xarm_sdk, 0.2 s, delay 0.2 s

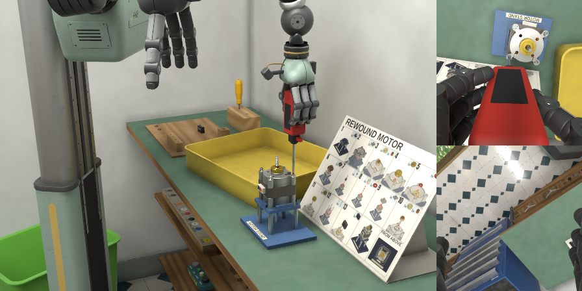R 362 -561 1349, 0 0 -100, 0 100 0, 126, tips 0 -75 145, 23 74 147, 0 74 147, -23 74 147. L 520 -30 1122, -1 -1 -100, -59 81 0, 35, tips 0 26 144, 23 -24 146, 0 -27 146, -23 -23 146. Base. Camera 628 -1426 1528, -20 92 -32, 98 20 -3
right.set_servo_cartesian([362.2, -560.6, 1348.7, 179.9, -0.1, 180.0])
right.set_gripper_position(850)
right.move_thumb(0.0, -75.3, 145.1)
right.move_index(23.0, 73.6, 146.7)
right.move_middle(0.0, 73.6, 146.7)
right.move_ring(-23.0, 73.6, 146.7)
left.set_servo_cartesian([519.5, -29.8, 1121.8, -179.9, -0.7, -143.8])
left.set_gripper_position(238)
left.move_thumb(0.0, 26.3, 144.4)
left.move_index(23.0, -24.2, 146.0)
left.move_middle(0.0, -26.7, 146.2)
left.move_ring(-23.0, -23.5, 146.2)
base.move(0.0, 0.0, 0.0)

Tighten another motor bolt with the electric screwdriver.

right.set_servo_cartesian([362.2, -560.6, 1348.6, 180.0, -0.1, 180.0])
left.set_servo_cartesian([517.7, -31.5, 1142.8, -180.0, -0.8, -144.1])
left.set_gripper_position(139)
left.move_thumb(0.0, -12.2, 124.7)
left.move_index(23.0, -0.7, 137.1)
left.move_middle(0.0, -1.9, 137.7)
left.move_ring(-23.0, -2.5, 139.1)
base.move(0.0, -0.1, 0.0)
